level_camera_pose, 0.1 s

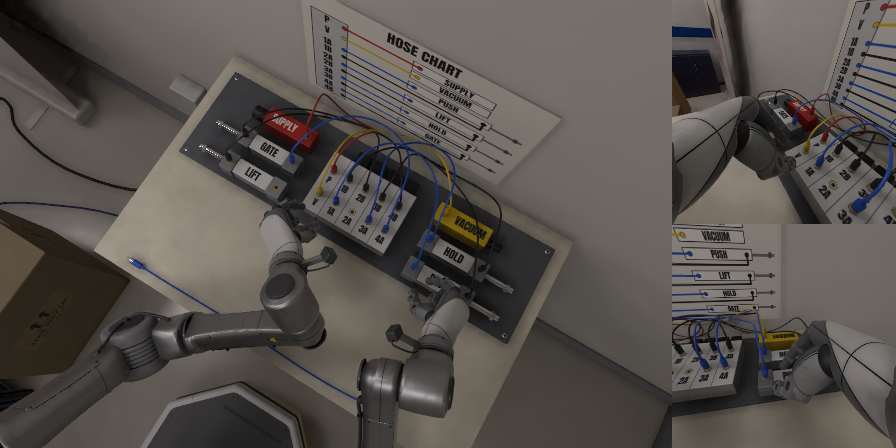R 165 972 108, -27 84 48, 83 -5 56, 10, tips 15 32 134, 17 69 135, 7 46 75, -11 43 70. L -57 966 251, 41 79 46, 70 5 -71, 10, tips 15 -32 134, 17 -69 135, 7 -47 76, -11 -43 70. Base. Camera 1087, 0 97 23, 100 0 0
R541743277473584548583495556010t500500500i500500500m500500500r500500500 L486742313541579546570505429010t500500500i500500500m500500500r500500500 B500500500

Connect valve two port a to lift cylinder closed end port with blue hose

R540740273484591538583491556009i500499500m500500502r500500501 L480739311536584540564508424009t500499500m500500502r500500501
